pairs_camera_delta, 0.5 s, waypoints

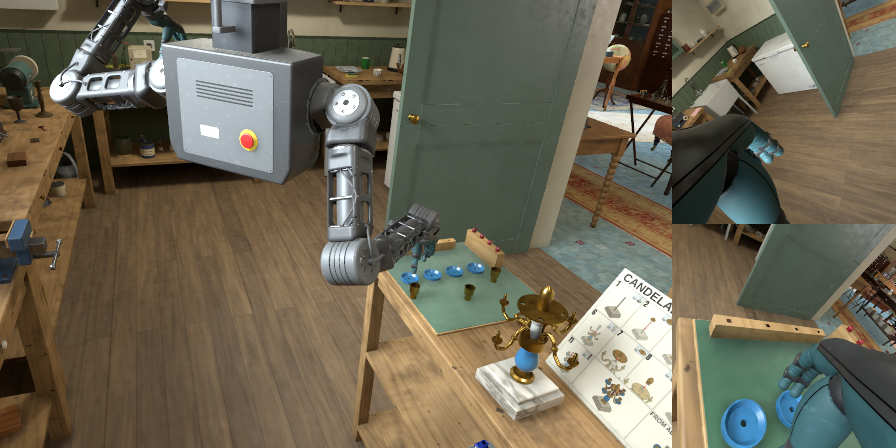R 248 118 1507, -6 89 45, 41 -39 83, 66, tips 15 6 124, 24 87 125, 6 87 125, -10 40 66. L -515 -535 1599, -6 89 46, -43 39 -81, 96, tips 15 12 123, 21 -106 124, 4 -106 125, -13 -107 122. Base. Camera 861, 6 -89 -46

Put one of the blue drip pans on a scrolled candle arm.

R: position x=-18 y=+43 z=+36 rotation rx=+0.6 ry=-0.3 rz=+0.4 grip=+1 thumb thumb_x=+0 thumb_y=+0 thumb_z=+0 index index_x=+0 index_y=+0 index_z=+0 middle middle_x=+0 middle_y=+0 middle_z=+0 ring ring_x=+0 ring_y=+0 ring_z=+0 | L: position x=+0 y=+0 z=+0 | base forward=+0 left=+0 turn_left=+0.0
